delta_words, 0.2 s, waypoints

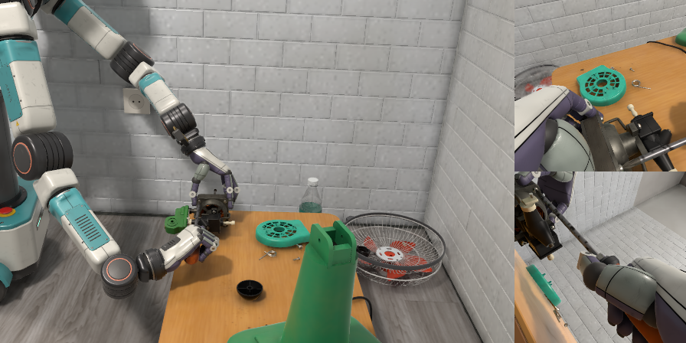R -53 641 981, 85 46 24, 32 -83 46, 0, tips 58 78 73, 19 32 73, 6 29 74, -9 26 69, -21 28 64. L -84 620 1172, -6 88 -47, -100 -8 -4, 72, tips 10 -4 123, 22 -92 122, 4 -92 123, -12 -90 119, -28 -85 106. Camera 951, 2 41 91, 100 -4 0

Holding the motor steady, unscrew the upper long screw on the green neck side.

R left 2 up 1 away 2 tipaway 1 tipleft 1t491507493i500500500m500501500r500500500l500500500 L left 2 down 7 near 2 ccw 1 tipright 1 close 15t505451487i498533499m501515499r499507500l500500500
